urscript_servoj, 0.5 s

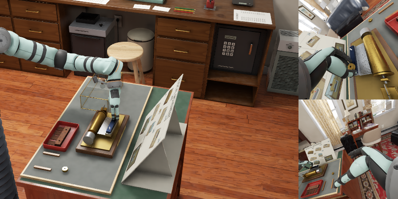R joints 18 71 -14 132 -109 38 -115, 410 -136 1079, -5 91 -41, 99 1 -10, 81, tips 13 -10 103, 18 89 104, 3 90 105. L joints 21 55 4 82 104 -92 -17, 487 463 903, 0 1 -100, -75 66 1, 25, tips 14 -19 105, 18 -57 105, 4 -58 105. Torso joints 275. Base. Camera 1328 -485 1894, -47 67 -58, 80 59 4
servoj([0.3074, 1.2468, -0.2459, 2.2960, -1.9044, 0.6613, -2.0120]) # right
rq_move(0) # right
set_thumb([0.013, -0.010, 0.103]) # right
set_index([0.018, 0.089, 0.104]) # right
set_middle([0.003, 0.090, 0.105]) # right
servoj([0.3705, 0.9556, 0.0725, 1.4341, 1.8137, -1.6035, -0.2893]) # left
rq_move(175) # left
set_thumb([0.014, -0.019, 0.105]) # left
set_index([0.018, -0.057, 0.105]) # left
set_middle([0.004, -0.058, 0.105]) # left
set_torso([0.275])
set_base([0.000, 0.000, 0.0000])

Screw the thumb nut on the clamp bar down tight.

servoj([0.3080, 1.2456, -0.2470, 2.2952, -1.9061, 0.6618, -2.0116]) # right
servoj([0.2764, 0.8362, 0.0485, 1.8045, 1.0041, -1.6803, 1.1080]) # left
rq_move(169) # left
set_thumb([0.013, -0.019, 0.104]) # left
set_index([0.018, -0.059, 0.105]) # left
set_middle([0.004, -0.059, 0.105]) # left
